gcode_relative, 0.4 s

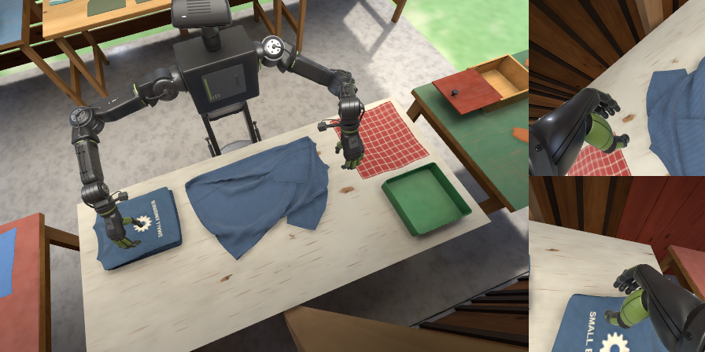R 480 -508 159, 9 32 -94, 93 -36 -4, 47, tips 15 16 125, 21 78 125, 4 77 125, -12 78 121, -28 80 109. L 515 317 240, -17 0 -98, -98 0 17, 47, tips 15 -16 124, 21 -78 126, 4 -78 126, -12 -78 122, -28 -80 109. Base. Camera 886 -105 1138, -42 12 -90, 36 93 -4

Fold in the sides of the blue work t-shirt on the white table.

T1 G91 G1 X48.6 Y74.1 Z-62.8 A-0.5 B0.8 C10.9 S47.1
T2 G91 G1 X0.0 Y0.0 Z0.0 A0.0 B0.0 C0.0 S47.3
